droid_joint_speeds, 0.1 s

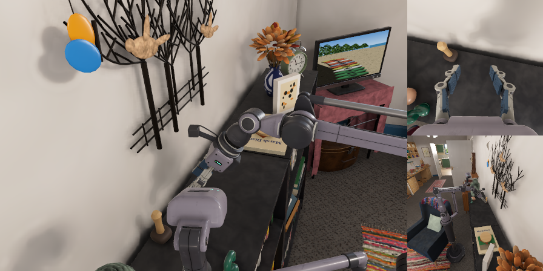R joints -41 -1 87 14 53 160, 370 376 123, 34 54 -77, 83 -55 -2, 65. Camera -205 515 639, 80 -25 -54, -35 -93 -10

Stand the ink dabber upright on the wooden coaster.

[-0.42, 0.12, -0.06, -0.02, -0.08, 0.10, 0.38]
